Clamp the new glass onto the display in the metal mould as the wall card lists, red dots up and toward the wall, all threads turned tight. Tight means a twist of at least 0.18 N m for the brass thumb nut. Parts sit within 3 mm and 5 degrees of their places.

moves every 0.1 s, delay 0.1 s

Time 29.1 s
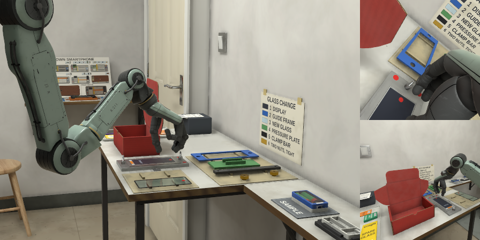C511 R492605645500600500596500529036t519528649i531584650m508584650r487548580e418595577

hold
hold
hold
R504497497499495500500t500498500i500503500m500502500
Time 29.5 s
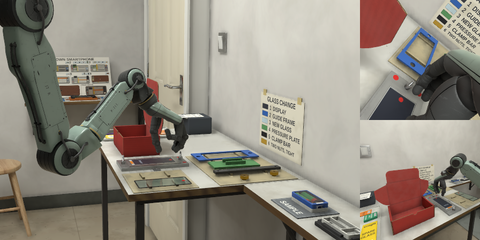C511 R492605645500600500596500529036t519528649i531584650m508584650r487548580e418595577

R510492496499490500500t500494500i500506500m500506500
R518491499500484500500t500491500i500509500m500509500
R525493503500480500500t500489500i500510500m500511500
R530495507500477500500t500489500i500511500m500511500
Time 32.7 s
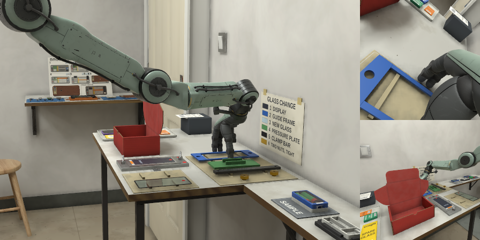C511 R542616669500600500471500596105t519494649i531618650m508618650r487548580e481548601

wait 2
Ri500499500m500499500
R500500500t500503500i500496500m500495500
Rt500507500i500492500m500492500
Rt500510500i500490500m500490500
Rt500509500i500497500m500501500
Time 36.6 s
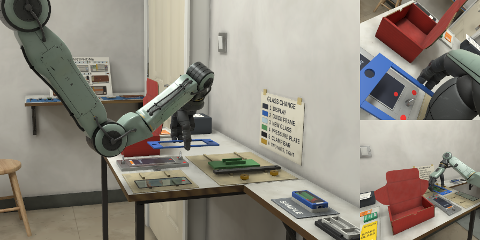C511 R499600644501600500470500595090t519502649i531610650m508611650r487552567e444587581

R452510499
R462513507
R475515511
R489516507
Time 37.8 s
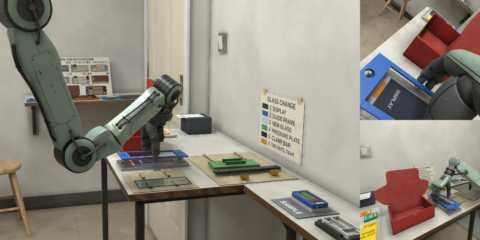C511 R479610646500600500471500596090t519502649i531610650m508611650r487552567e430593577

R500504500
R500504500
R500504500
R500504500
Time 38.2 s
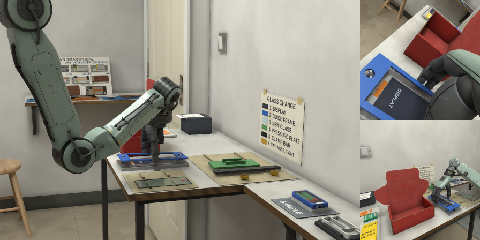C511 R479612646500600500472500596090t519502649i531610650m508611650r487552567e429593576

R500503500
R500503500
R500504500
hold
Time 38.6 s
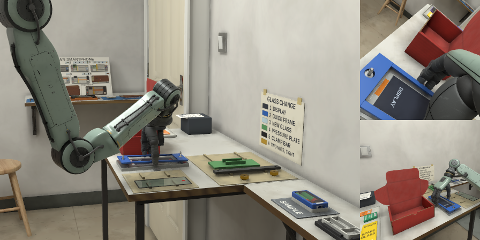C511 R479614646500600500472500596090t519502649i531610650m508611650r487552567e428594576

hold
Rt501509501
Rt501504500i500497500m500499500
Rt500499500i500501500m500501500
hold
Ri500501500m500501500
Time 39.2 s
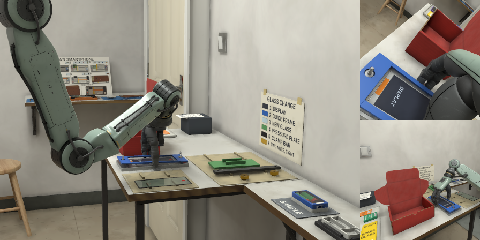C511 R479614646500600500472500596092t519500649i531611650m508612650r487552567e428594576

Rt500499500i500501500m500501500
Rt500498500i500502500m500502500
Rt500495500i500505500m500506500r500499502
Rt500496500i500505500m500505500r500498506
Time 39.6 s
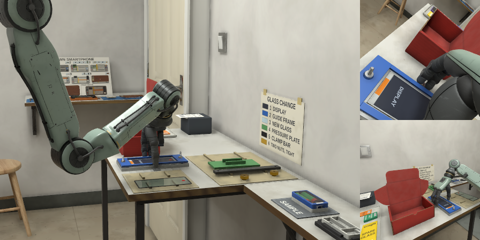C511 R479614646500600500472500596096t519498649i531613650m508614650r487552567e428594576

hold
Rr500499506
Rt500499500r500499506
Rr500499505
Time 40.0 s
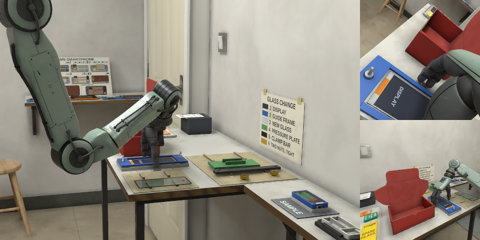C511 R479614646500600500472500596103t519495649i531618650m508618650r487550574e428594576

R500497500r500499504
R500492500
R500487500
R500484500
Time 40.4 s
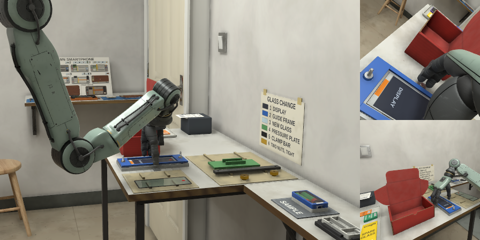C511 R479611646500600500472500596104t519494649i531618650m508618650r487549579e429593576

R500484500
R500487500
R500492499
hold
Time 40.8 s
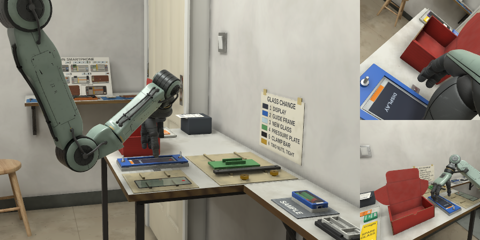C511 R479605646500600500472500596104t519494649i531618650m508618650r487549579e431592578

R500499500
hold
hold
R500498500
R500493500e500493500
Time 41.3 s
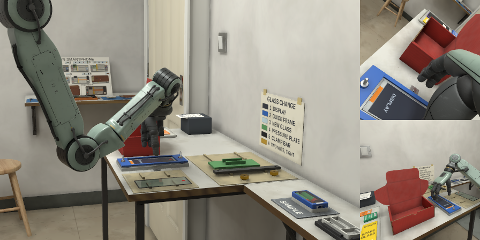C511 R479604646500600500472500596104t519494649i531618650m508618650r487549579e432592578

R500486500e500485500
R500480500e500480500
R500476500e501479501
R500475500e502479501
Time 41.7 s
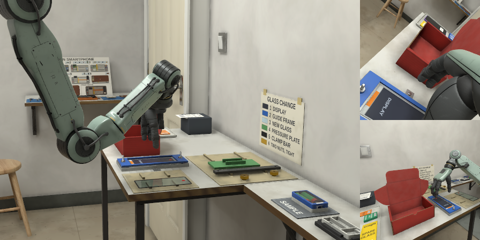C511 R479596646500600500472500596104t519494649i531618650m508618650r487549579e432584578

R500478500e501480501
R500481500e500480500
R500481500e499480500
R500480500e500480500
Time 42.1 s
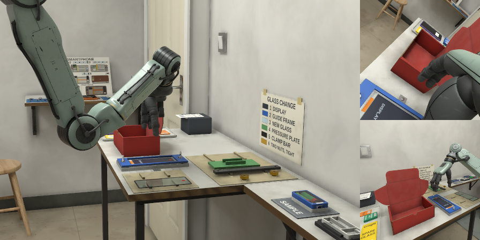C511 R479586646500600500472500596104t519494649i531618650m508618650r487549579e432575579

R500480500e500480500
R500481500e499480500
R500480500e499480500
R500480500e500480500
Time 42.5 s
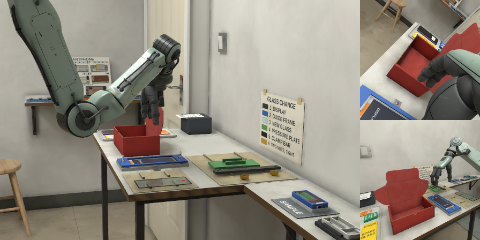C511 R479577646500600500472500596104t519494649i531618650m508618650r487549579e432566579

R500480500e500480500
R500480500e500480500
R500483500e499481499
R500488500e497483498
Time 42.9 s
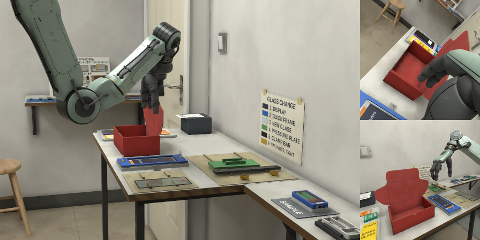C511 R479569646500600500472500596104t519494649i531618650m508618650r487549579e432557578

Re497490498
hold
hold
hold
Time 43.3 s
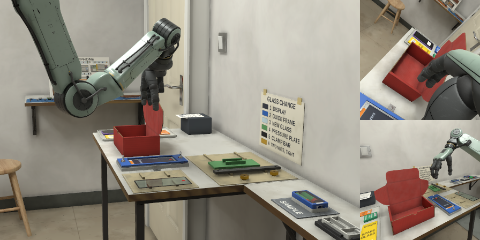C511 R479568646500600500472500596104t519494649i531618650m508618650r487549579e431555578

hold
R502501491i500499500m500499500
R504503481t501504500i500496500m500495500
R506507471t501507500i500492500m500492500
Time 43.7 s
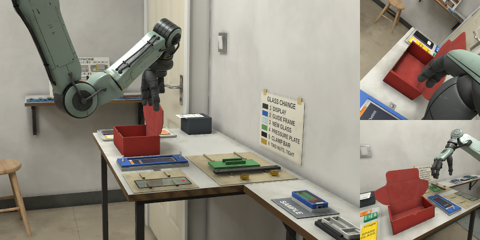C511 R480568642500600500472500596102t519495649i531616650m508616650r487549579e431555576

R508511464t500510500i500490500m500490500
R509514460500500499500t500510500i500490500m500489500
R508517458t500510500i500490500m500489500
R508519457501500498500t500510500i500490500m500495500
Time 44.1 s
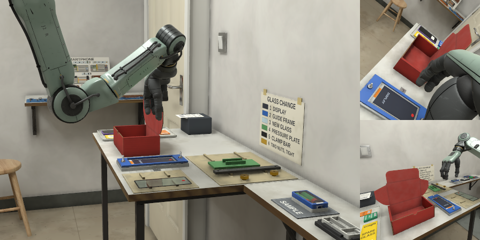C511 R483574625501600501472500596076t520507649i531603650m508603650r487549579e426557568

R509520458501500498500t500508500i500495500m500495500
R509522459t500502500i500497500m500496500
R509525461t500502500
R509528463i500498500m500499500
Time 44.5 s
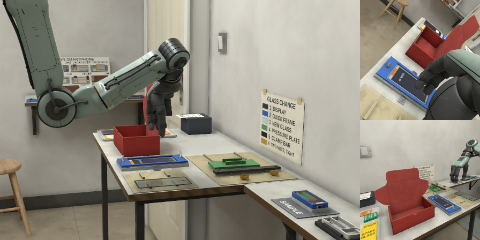C511 R487584607503600503472498596064t520514649i531597650m508597650r487549579e421559563

R508531465498499501500t500506500i500496500m500498500r500500498
R507535470t500501500i500499500m500499500r500499500
R506538476498500501500i500501500r500500501
R504536485498500501500
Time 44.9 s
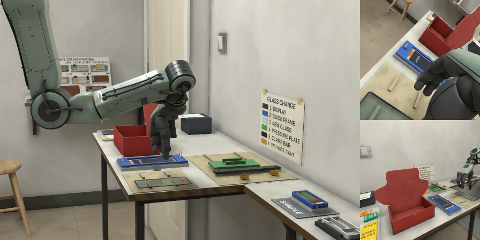C511 R490600593501600502471499596060t520516649i531596650m508596650r487548579e420559560

R502530493
R500522498
R500516500
R500508500
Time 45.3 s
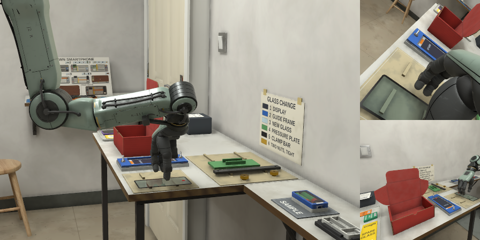C511 R491611591500600500471500596061t520516649i531597650m508596650r487549580e419559560

hold
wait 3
R500500500
R499501500
R499503500
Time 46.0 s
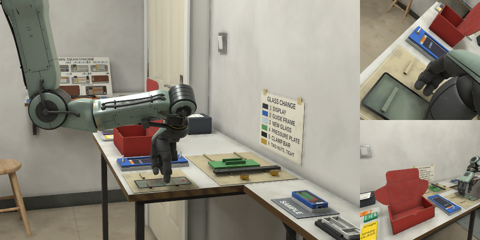C511 R491611591500600500471500596061t520516649i531597650m508596650r487549580e418559560

R500504500
R500504500
R500503500
R500503500
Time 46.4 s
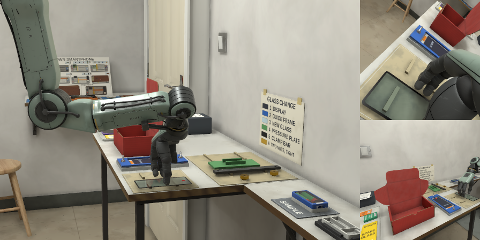C511 R490613591500600500471500596061t520516649i531597650m508596650r487549580e418559560

R500504500
R500504500
R500503500
Rm500501500
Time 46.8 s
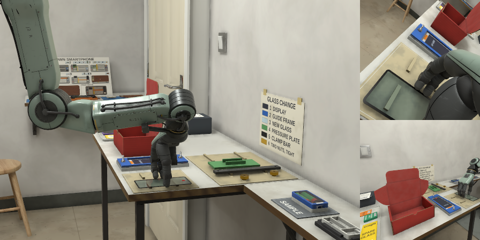C511 R490614591501600500471500596062t520516649i531597650m508596650r487549580e418559560

R500500500
hold
Rt500500499
hold
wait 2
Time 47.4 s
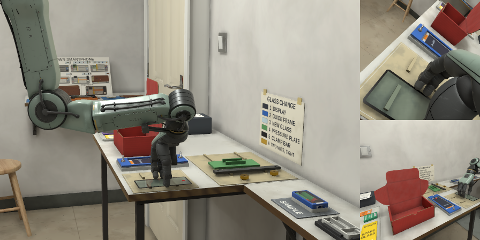C511 R490614591500600500471500596062t520515648i531597650m508597650r487549580e418559560

Rt500502500i500498500m500498500
Rt500505501i500495500m500495500
hold
Rt500505500i500495500m500495500
Rt500504500i500495500m500495500
Rt500504500i500495500m500495500
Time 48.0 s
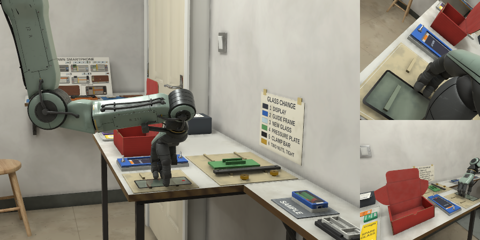C511 R490614591501600500471500596054t520520649i531592650m508594650r487549580e418559560

Rt500499500m500494500
Rt500501500i500499500m500499500
Rt500505499i500497499m500497499r500500498
Rt501510499i499496499m500496498r500500496
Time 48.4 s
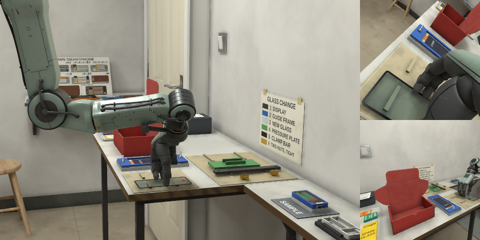C511 R490614591501600501471499596052t519520649i531589650m508592650r487549580e418559560

Rt501511498i499495499m500495498
Rt501511499r500500496
Rr500500497
Rr500500497
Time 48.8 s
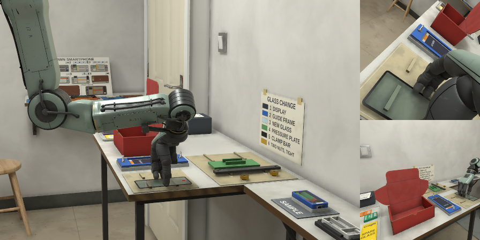C511 R490614591500600501471500596052t519520649i531590650m508593650r487549575e418559560

Rr500500497
hold
Rr500501497
hold
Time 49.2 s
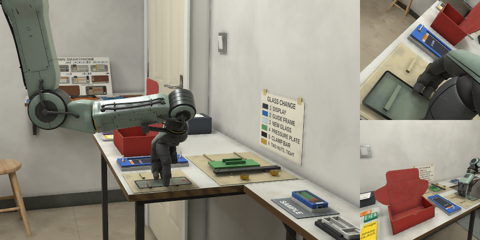C511 R490614591500600501471500596052t519520649i531590650m508593650r487549572e418559560

Rr500501497
hold
R500499500r500501498
R500497500
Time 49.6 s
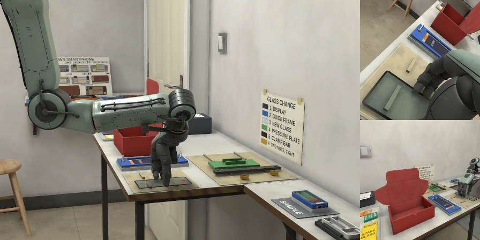C511 R490614591500600500471500596052t519520649i531590650m508593650r487550569e418559560

R500494500
R500491500
R500489500
R500490500
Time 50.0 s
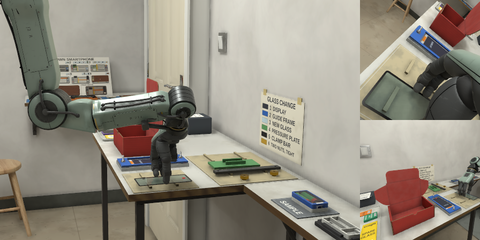C511 R490611591501600500471500596052t519520649i531590650m508593650r487551568e418559560

R500494500
R500498500
hold
hold
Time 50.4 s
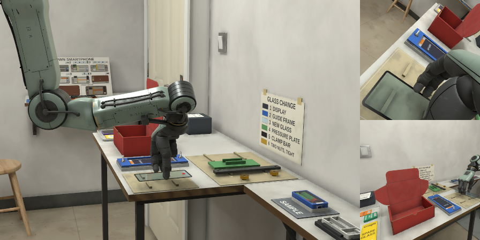C511 R490609591501600500471500596052t519520649i531590650m508593650r487551568e419559560

R500490500499500501500
R500481503
R497481516
R493485531
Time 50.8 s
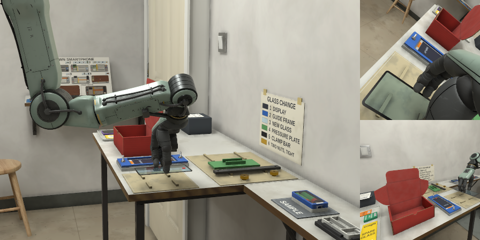C511 R490603594500600499471500596052t519520649i531590650m508593650r487551568e419559561

R491489541
R491493547
R490497548
R490499548
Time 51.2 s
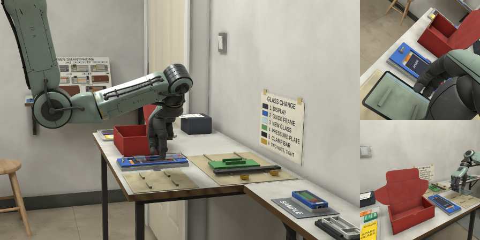C511 R486599614500600498471501596052t519520649i531590650m508593650r487551568e419559564

R490501549
R490502549
R491505548
R491508546
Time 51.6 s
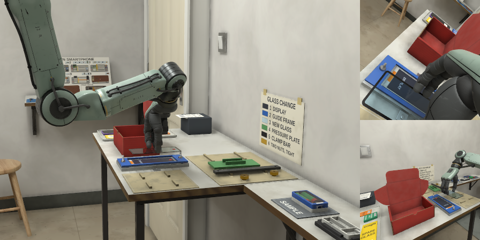C511 R482600636500600498471501596052t519520649i531590650m508593650r487551568e421558569

R493513536501499500500
R496518523
R498518510
R499515503
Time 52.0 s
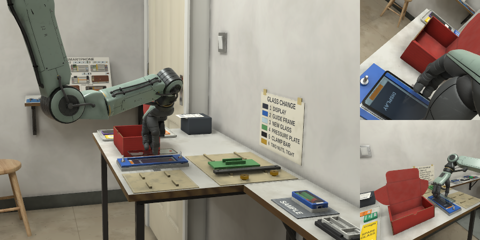C511 R479607647499600498470501595052t519520649i531590650m508593650r487551568e423558572

R500509500
hold
hold
R500500499
hold
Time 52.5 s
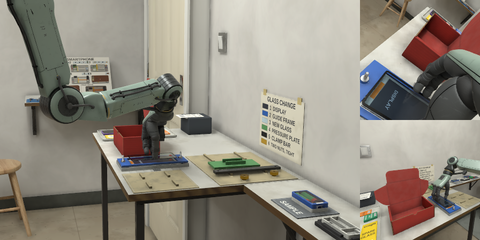C511 R479609647500600499470501595052t519520649i531590650m508593650r487551568e423558572

hold
R500501500500502500500
R500502500
R500504500500501500500
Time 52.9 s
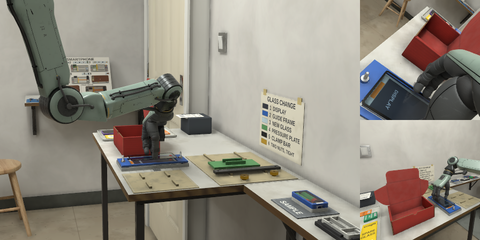C511 R479610647499600499472501596052t519520649i531590650m508593650r487551568e422558572

R500506500
R500504500
R500501500
hold
